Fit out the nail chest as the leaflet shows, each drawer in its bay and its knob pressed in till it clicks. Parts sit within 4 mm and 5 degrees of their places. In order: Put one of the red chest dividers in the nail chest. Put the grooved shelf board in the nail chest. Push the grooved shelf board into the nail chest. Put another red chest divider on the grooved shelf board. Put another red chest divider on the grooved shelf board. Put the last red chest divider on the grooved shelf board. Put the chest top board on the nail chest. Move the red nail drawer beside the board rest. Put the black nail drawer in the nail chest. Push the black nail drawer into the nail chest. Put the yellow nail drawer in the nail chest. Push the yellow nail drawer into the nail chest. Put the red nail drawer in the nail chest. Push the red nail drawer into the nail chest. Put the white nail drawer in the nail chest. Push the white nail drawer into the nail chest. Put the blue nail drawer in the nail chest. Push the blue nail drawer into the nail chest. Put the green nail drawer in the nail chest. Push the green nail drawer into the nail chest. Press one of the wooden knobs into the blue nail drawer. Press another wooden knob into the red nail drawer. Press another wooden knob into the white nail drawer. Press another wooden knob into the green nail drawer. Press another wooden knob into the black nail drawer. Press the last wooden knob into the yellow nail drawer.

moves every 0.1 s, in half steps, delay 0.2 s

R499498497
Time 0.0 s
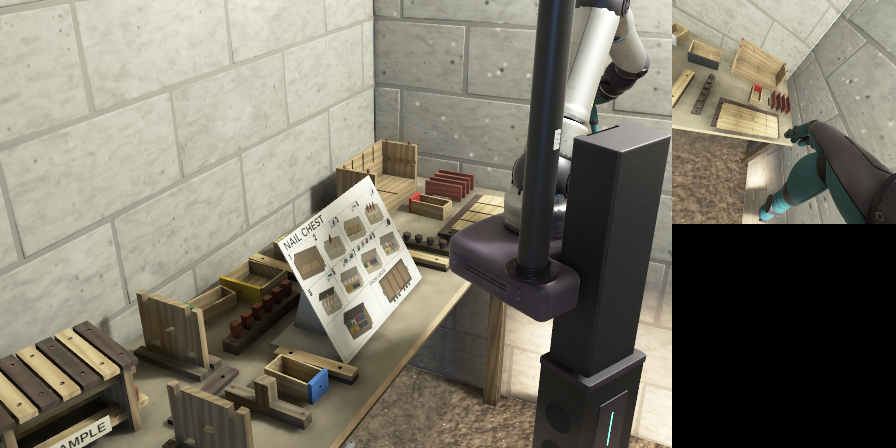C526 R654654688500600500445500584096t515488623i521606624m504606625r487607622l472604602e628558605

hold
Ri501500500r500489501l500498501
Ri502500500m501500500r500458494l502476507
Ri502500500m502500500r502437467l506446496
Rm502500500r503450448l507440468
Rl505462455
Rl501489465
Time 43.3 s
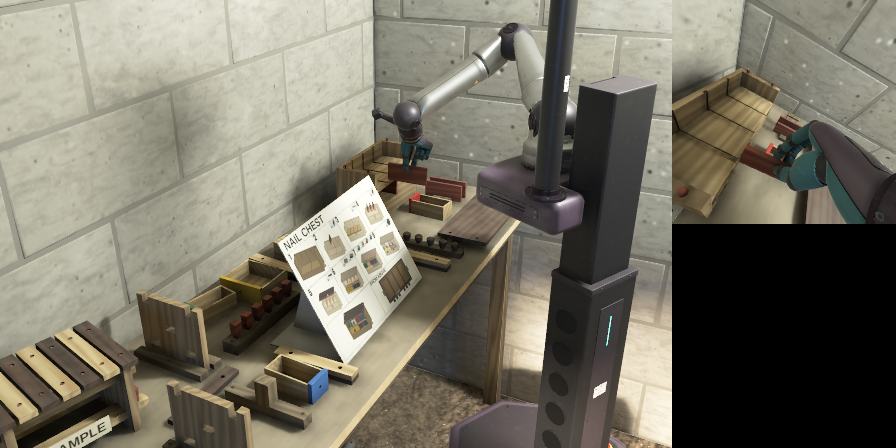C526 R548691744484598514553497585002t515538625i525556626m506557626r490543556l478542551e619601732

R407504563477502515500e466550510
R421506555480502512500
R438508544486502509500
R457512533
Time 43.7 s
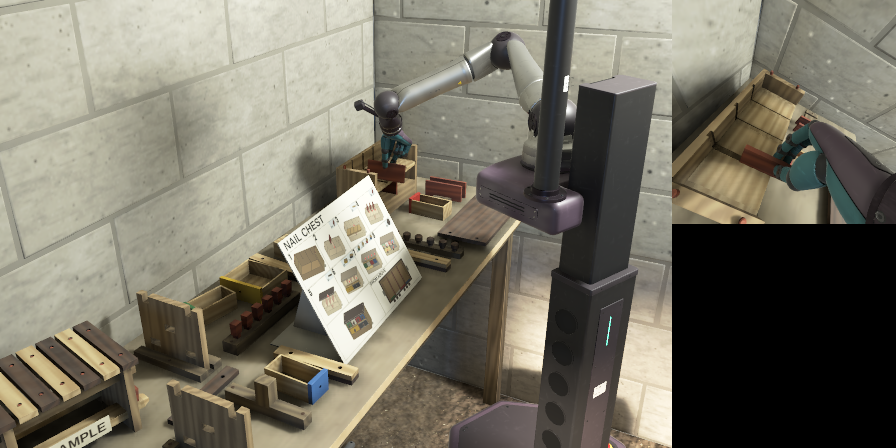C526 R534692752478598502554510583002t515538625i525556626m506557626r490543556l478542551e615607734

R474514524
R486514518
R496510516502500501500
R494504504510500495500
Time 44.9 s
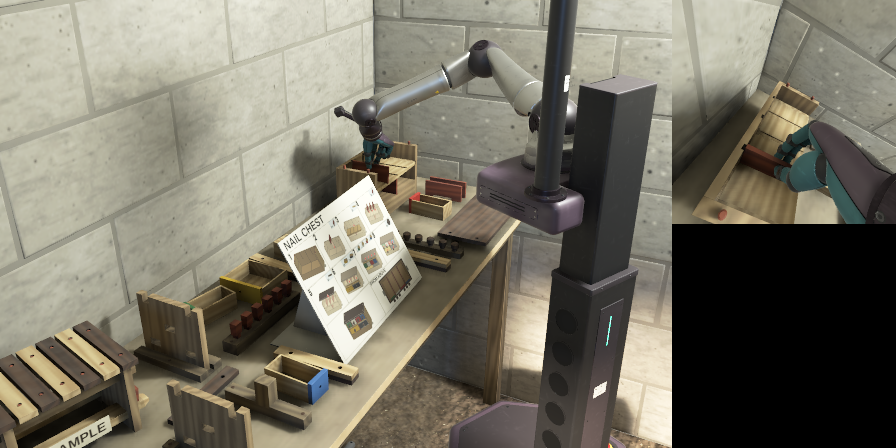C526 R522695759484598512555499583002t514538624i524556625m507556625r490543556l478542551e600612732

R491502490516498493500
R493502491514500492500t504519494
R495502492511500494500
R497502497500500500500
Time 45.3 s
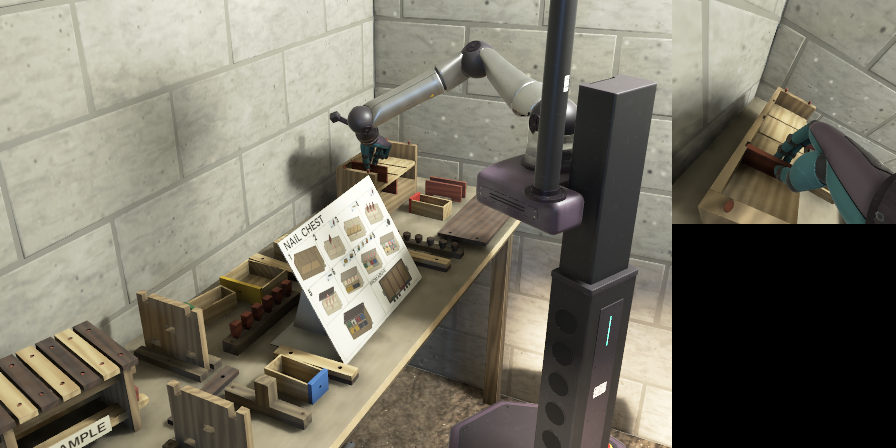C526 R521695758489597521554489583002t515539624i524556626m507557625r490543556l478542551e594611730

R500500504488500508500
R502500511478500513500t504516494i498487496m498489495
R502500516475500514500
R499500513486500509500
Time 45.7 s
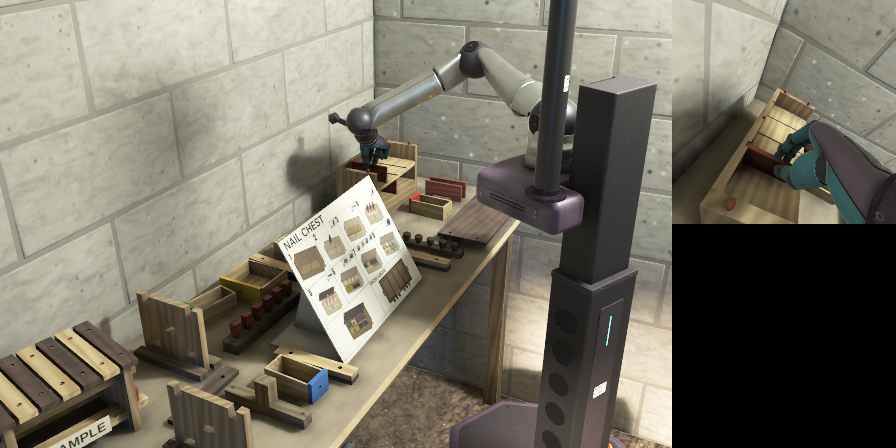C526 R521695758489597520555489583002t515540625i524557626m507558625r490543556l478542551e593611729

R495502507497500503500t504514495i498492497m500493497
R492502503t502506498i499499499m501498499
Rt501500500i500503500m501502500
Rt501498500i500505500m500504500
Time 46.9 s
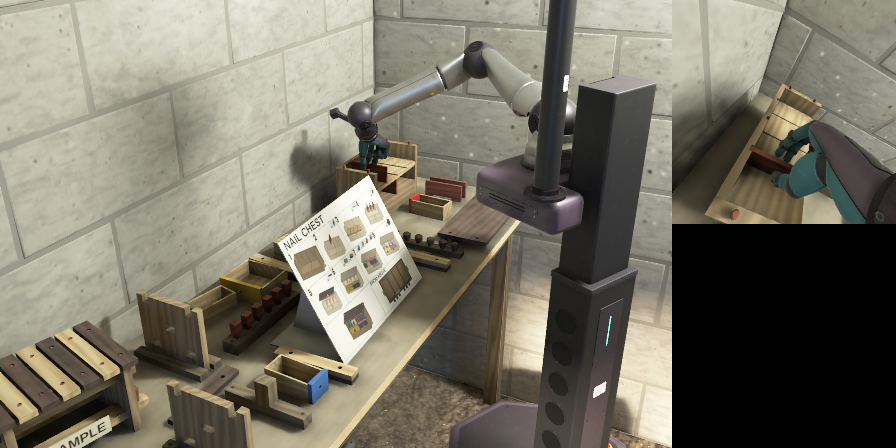C526 R520695760485598514555497583020t515529625i524565626m506564626r490541562l478540556e596612730

Rl500500502
Rr500500502
Rr500499501l501500501
Rr500499501
Rl501499501
R504498500
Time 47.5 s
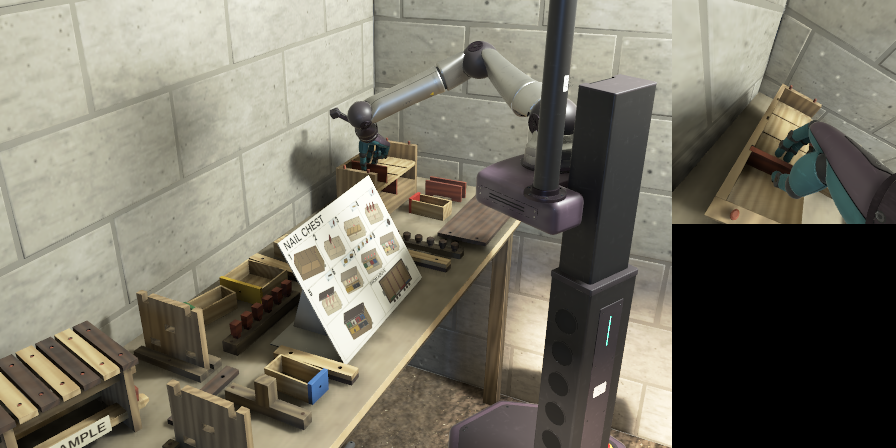C526 R520695760485598514555497583019t515529625i524564626m506564626r490540566l479539560e596612730

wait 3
R508472495e510492502
R521450489503498499500
R555444470
R593458453
R627482449
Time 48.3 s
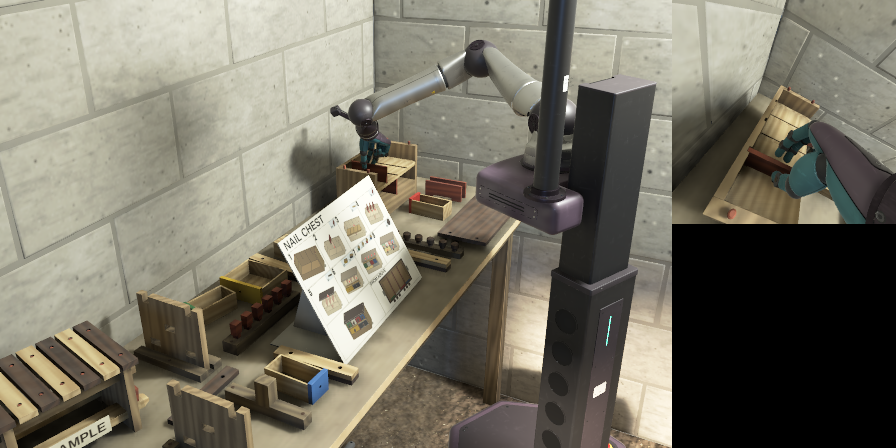C526 R521692759485598514555497584019t515529625i524564626m506564626r490540566l479539560e598610731

R649504465e616464511
R650528507e618486511
R642548549501500498500e618502511
R630562578501498498500e609514508
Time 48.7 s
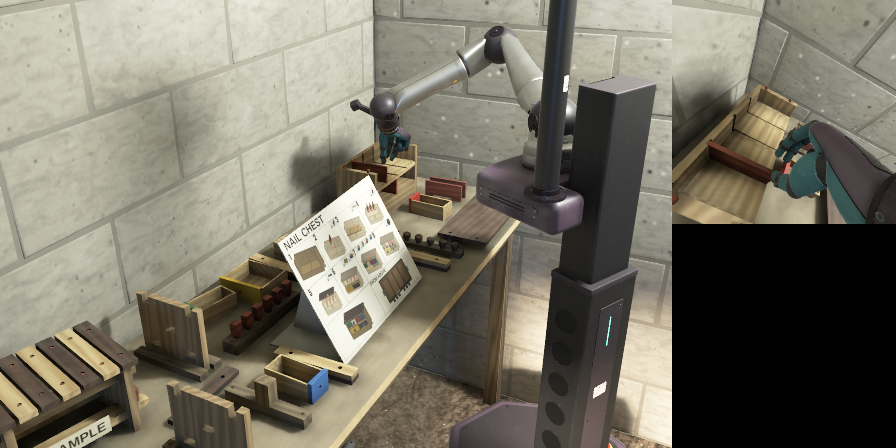C526 R538688753485598515554495584019t515529625i524564626m506564626r490540566l479539560e612602732

R625568592e601520505
R623570597503498499500e598524502
R623568597503498499500e591526499
R616564592e583528496
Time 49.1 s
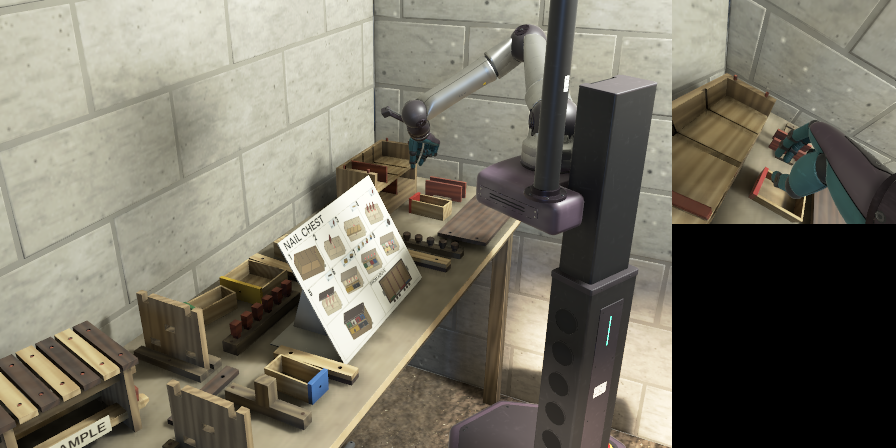C526 R559697762485598515554495584019t515529625i524564626m506564626r490540566l479539560e630603733

R607558584503498499500
R588548571
R567536554503498499500
R542520531
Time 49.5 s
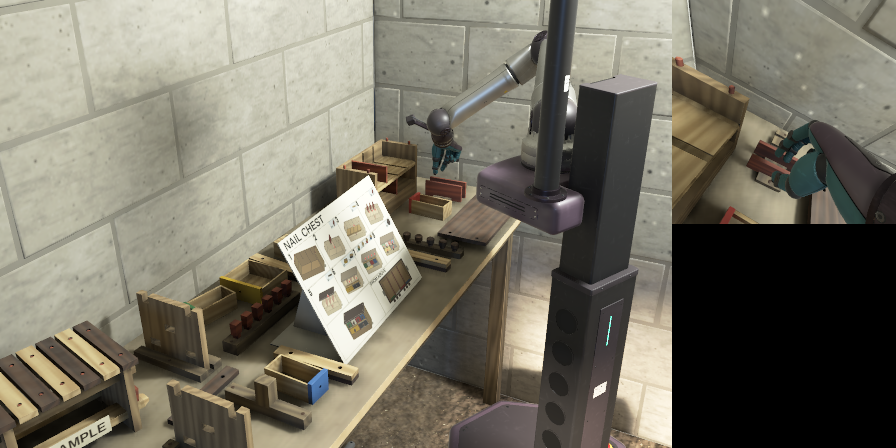C526 R578707778486598516553494585019t515529625i524564626m506564626r490540566l479539560e644607732

hold
R507502503
hold
hold
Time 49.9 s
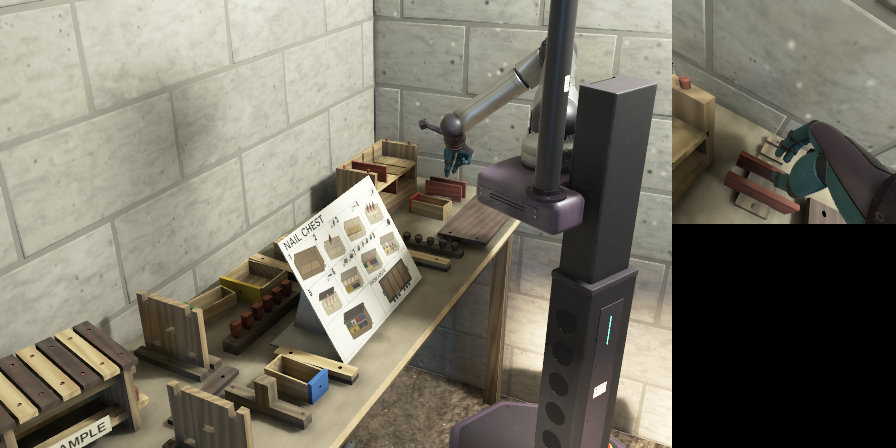C526 R587712785486598517552493585019t515529625i524564626m506564626r490540566l479539560e649609732

hold
hold
hold
R497498497
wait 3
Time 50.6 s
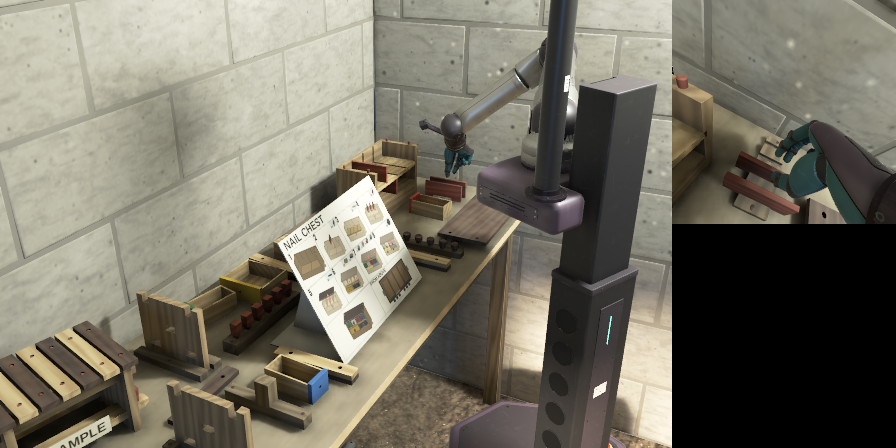C526 R587712785486598517552493585019t515529625i524564626m506564626r490540566l479539560e649609732

hold
R499516502
R496534505499502502500
R496546505e491542512
R497546503e494542510
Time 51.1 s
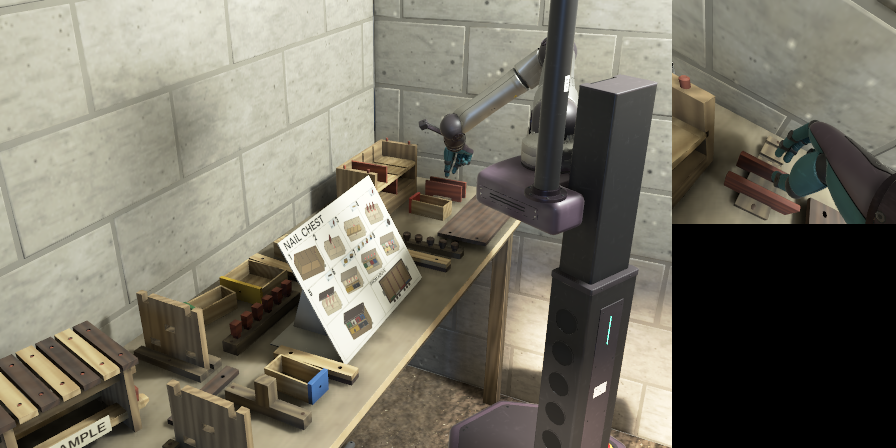C526 R587713785486598517552493585019t515529625i524564626m506564626r490540566l479539560e648610732

R500532500
hold
hold
Rt500507500i500494500m500494500
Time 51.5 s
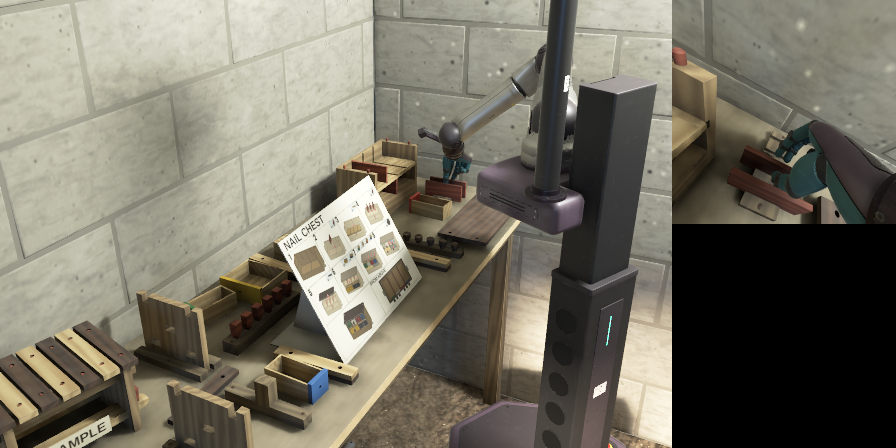C526 R586720786485598516553494585019t515529625i524564626m506564626r490540566l479539560e647616734

hold
Rt500507500i499493500m500494500
Rt500506499i499493499m500494499
Rt500506499i500493499m500494499
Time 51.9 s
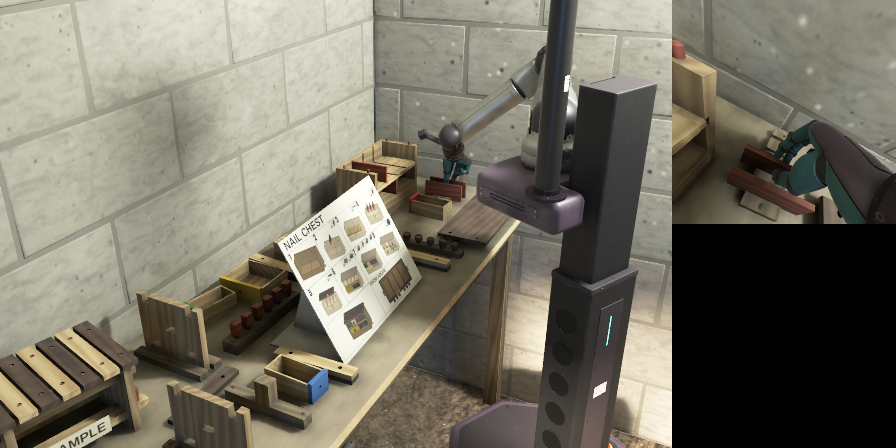C526 R586721786485598516553494585010t515534625i524559626m506560626r490540566l479539560e647616734

Rt501503499i500498499m500499499
Rt501508498i499497499m500498499r500500499l500500499
Rt501512496i498496498m500497498r500500497l500500497
Rm500496498l501500497
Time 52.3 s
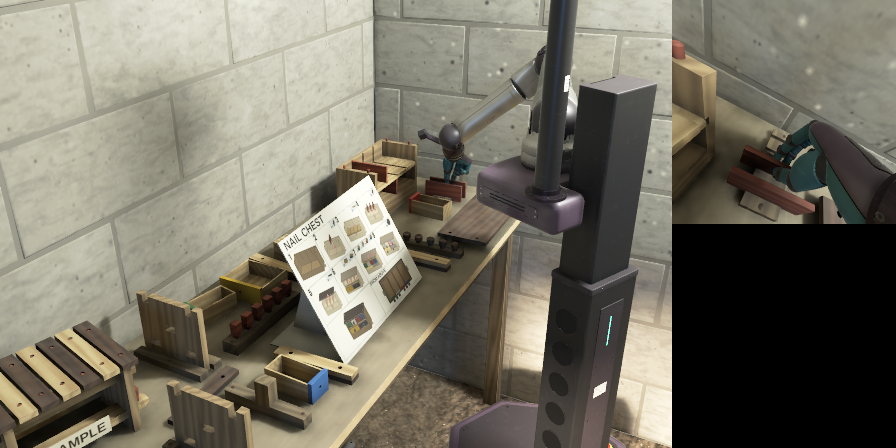C526 R586721786485598516553494585004t515536625i525555626m506556626r490540566l479539560e647616734

Ri499494498m500495498r500500497
Rr500500497l501501497
hold
Rr500500497l500500498
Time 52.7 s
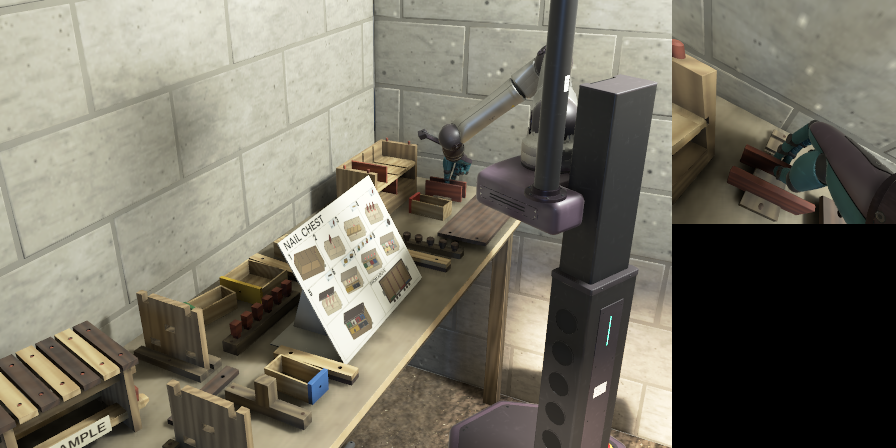C526 R586721786485598516553494585003t515538625i524556626m506557626r490540563l479539557e647616734

Rr500500497l500500498
hold
R501484498t502515495i498492497m499493497r500501498l500501498
R501460498t502519493i498490496m499491496
R499426497r500501499l500501499
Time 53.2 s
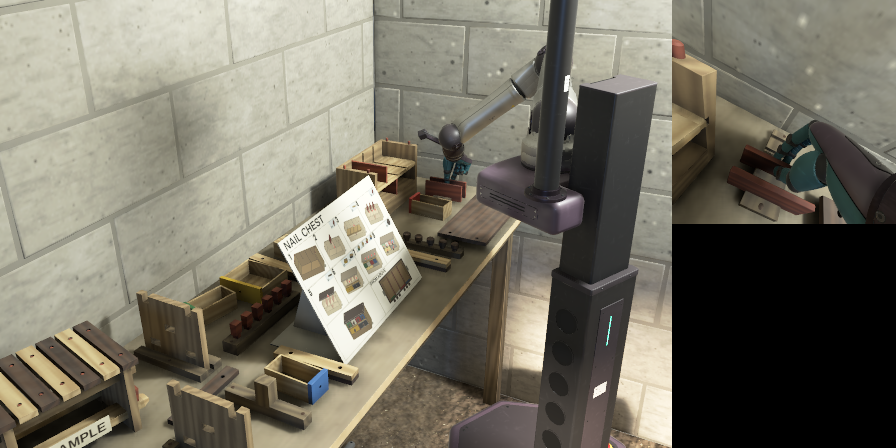C526 R586721786485598516553494585003t515537625i524556626m507556626r490540559l479540553e647616734

R498394495t503519493r499501499l500501499e515428478
R483382478e509422476
R460388448e491428479
R432412416r500501499e464442488
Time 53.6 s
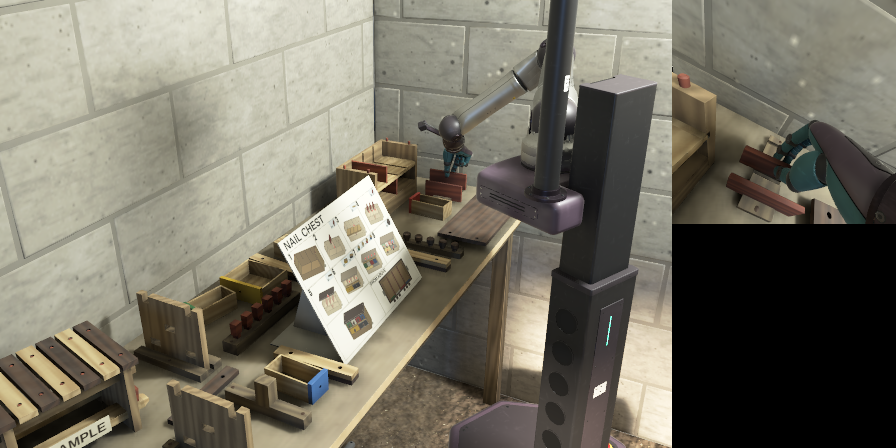C526 R586714786485598517553494585003t515538625i525555625m506556626r490541558l479541552e648609732

R413436391e445460498
R407456385e432476504
R410468388e429486507
R422474403e435490507
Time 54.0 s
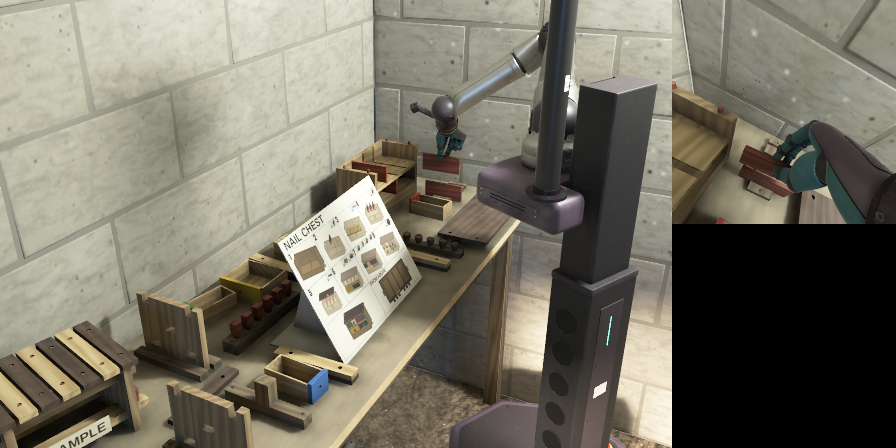C526 R577696775485598517553493585003t515538625i525555625m506556626r490542556l478541551e645599729

R439480420e442496505
R457486445
R478492468
hold
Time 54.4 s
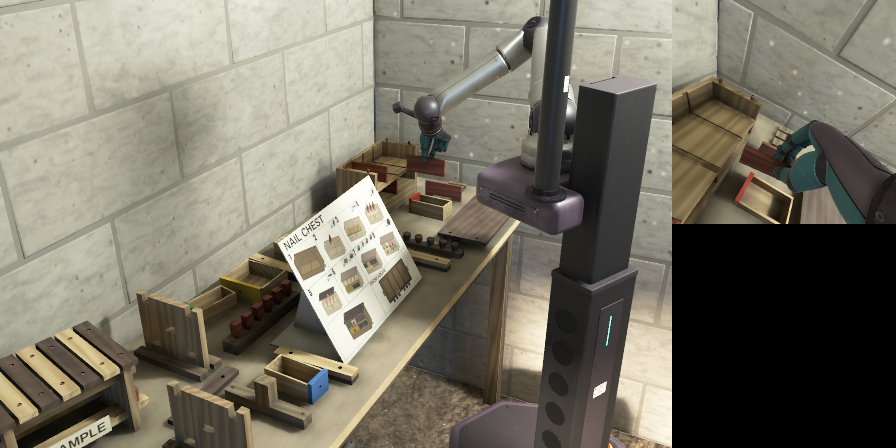C526 R564691759485597517553493585003t515538625i525555625m506556626r490542556l478541551e634597730

hold
hold
hold
hold
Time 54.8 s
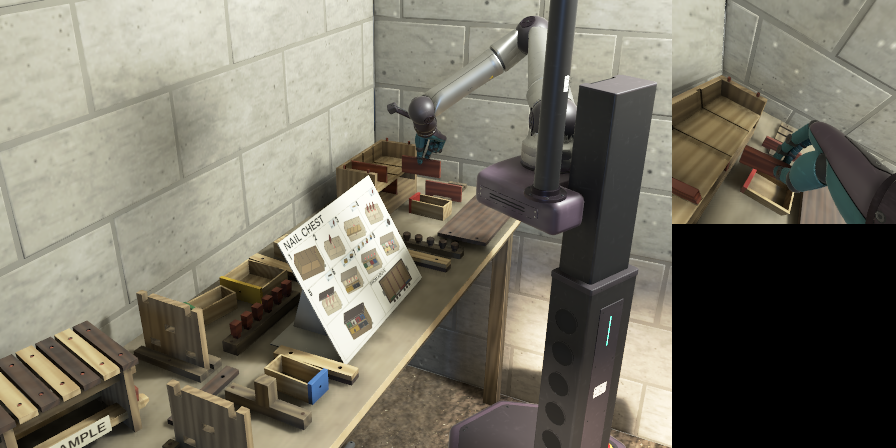C526 R561690755486598517553493585003t515538625i525555625m506556626r490542556l478541551e631597731

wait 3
R482500514494500504500
R459502529489500506500
R432504549481502510500
R412504560478502513500e468544517
R406504566475502516500e460552519
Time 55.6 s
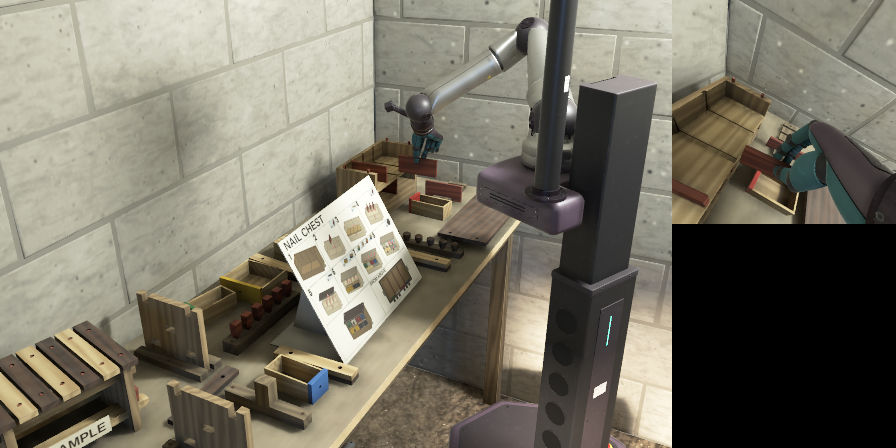C526 R557691758483598513553498585003t515538625i525555625m506556626r490542556l478541551e630598731

R406504566475502516500e455554517
R420506557480502514500e456550513
R436508544486500509500
R455512532
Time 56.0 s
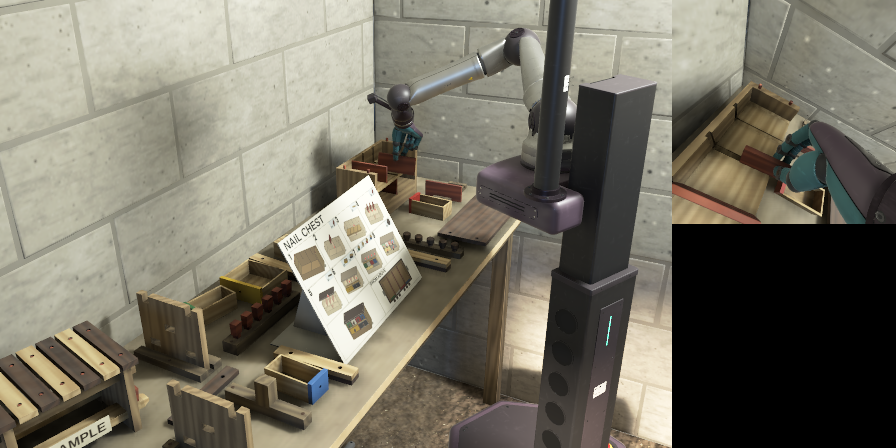C526 R542692768476597500554514583003t515538625i525555625m506556626r490542556l478541551e624605734

R472514523497500503500
R486512520
R496510516502502501500
R494504504510500495500
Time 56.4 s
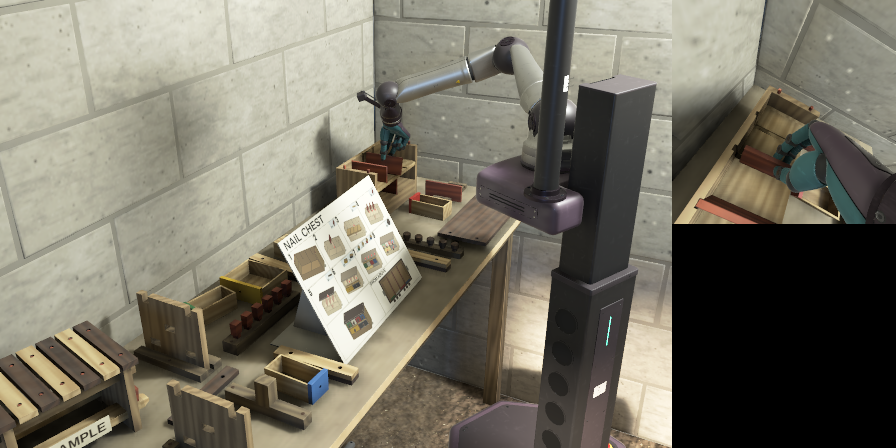C526 R534694774473596495553519582003t515538625i525555625m506556626r490542556l478541551e618611735

R488502493521500491500
R484498487524500488500
R485498488522500487500
R488500491520500488500
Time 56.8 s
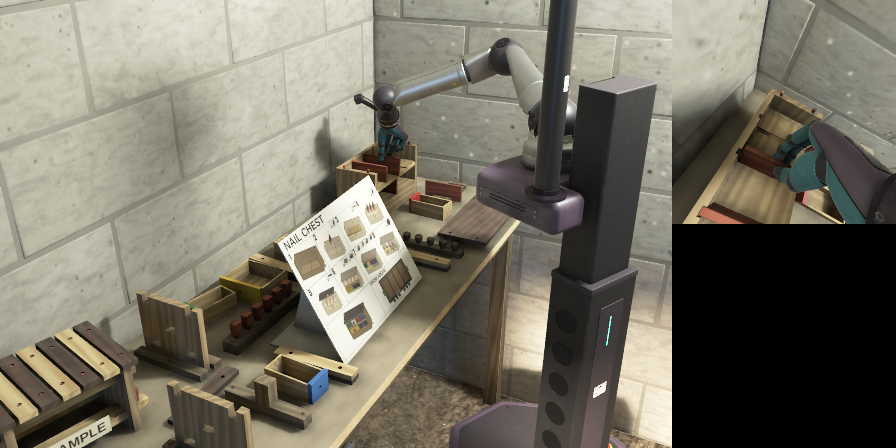C526 R533695775476597500554513583002t515537625i525555625m506556625r490542556l478541551e615612735

R490500492517500489500
R490500492516500491500
R491500490516500493500
R491500490516500493500t505519493i497490496r500501499
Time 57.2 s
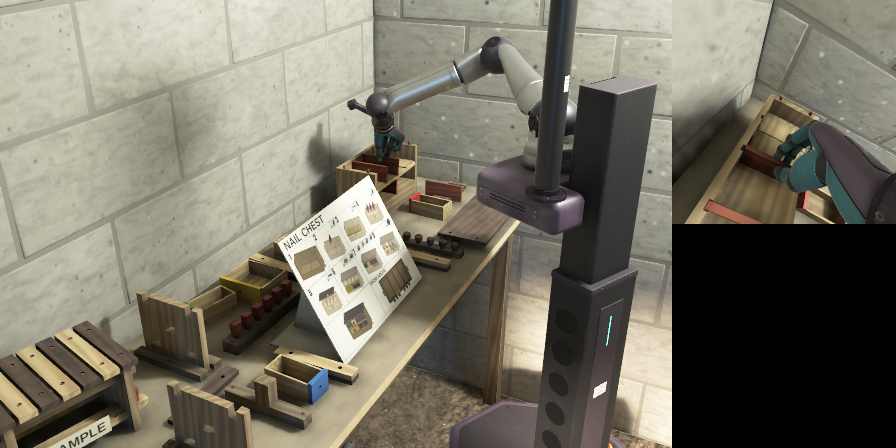C526 R532695774482598510555501584002t514538625i525555625m506556625r490542556l478541551e609610733

R491500490516498493500
R491502490514498492500
R495502492512500492500
R497500497500500500500
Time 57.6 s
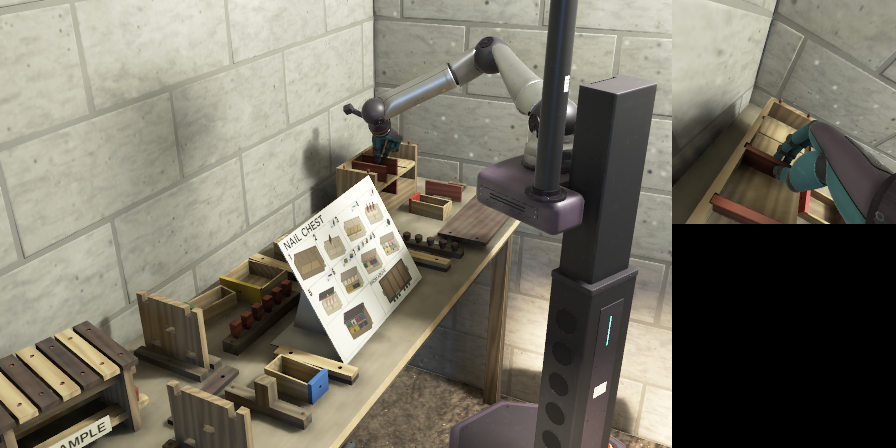C526 R530695773487597519554491584002t515538625i524555626m506556626r490543556l478541551e604610732

R500500504488500508500
R502500511478500513500
R503500514475500514500
R500500511486500509500
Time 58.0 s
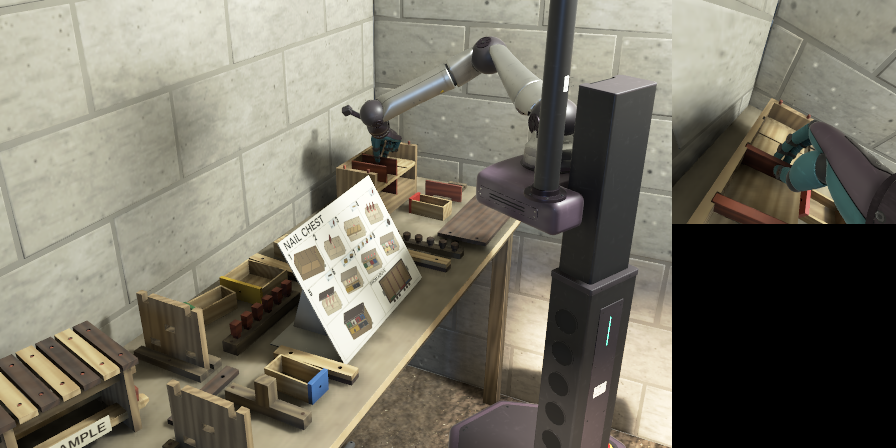C526 R530695773487597519554491583002t515539624i524556626m506556626r490543556l478541551e603609732

R493500506497500503500t503514495i498492497m500493496
R492500503t501505498i500498499m500498499
Rt501500500i500502501m500502501
Rt502498500i500504501m500504501
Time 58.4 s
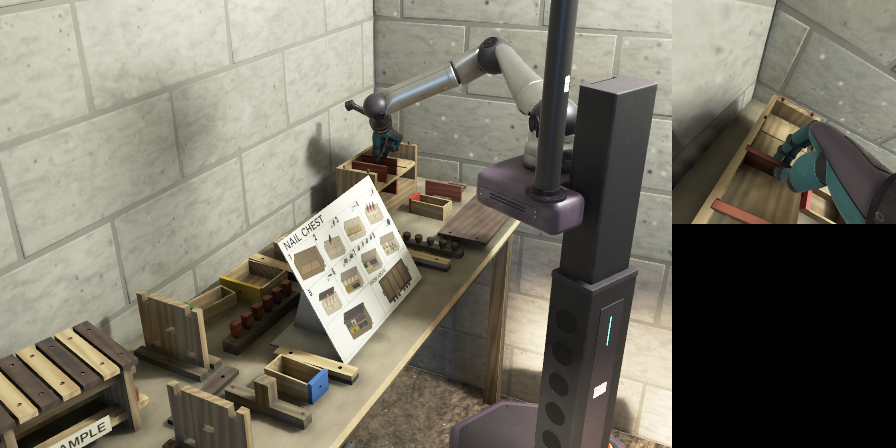C526 R530695774483598512555499584003t513537625i524555625m506556625r490543556l478541551e606610733

Rt502496500i500506500m500506500
Rt501493499i500508499m500507499r500498504l500500503
Rt500494500i500505500r500499504l500499503
Rt500497500i500503500m500502500r500498507l501498506
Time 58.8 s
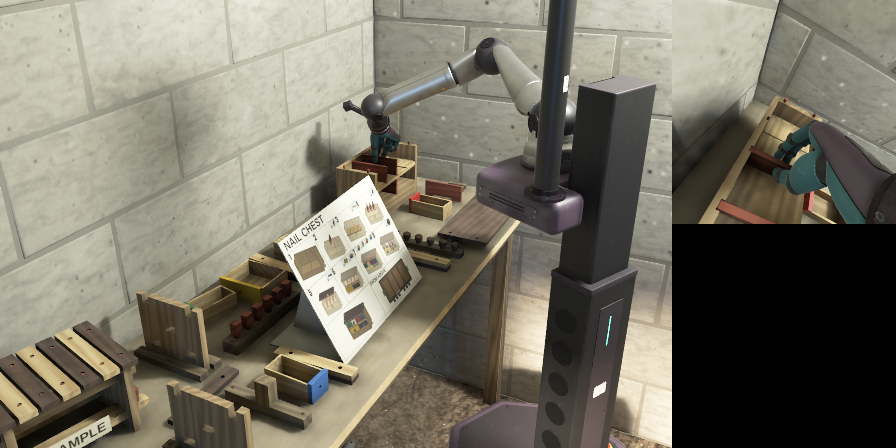C526 R529695775483598512554499584011t515534625i524560626m506561626r490543556l478541551e605610733

hold
Rr500500503l500500503
Rr500500502l500500502
Rr500500502l500500502
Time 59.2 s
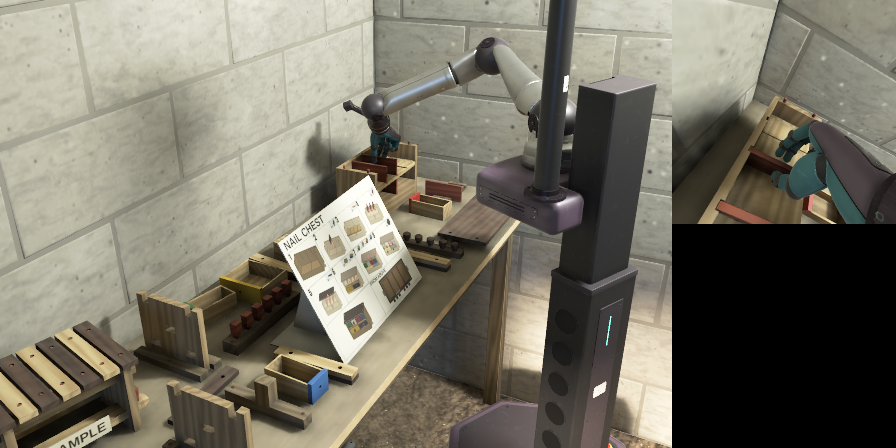C526 R529695775483598513555499584019t515529624i524564626m506564625r490540563l479539557e605610733

hold
Rr500500501
Rr500500501
hold
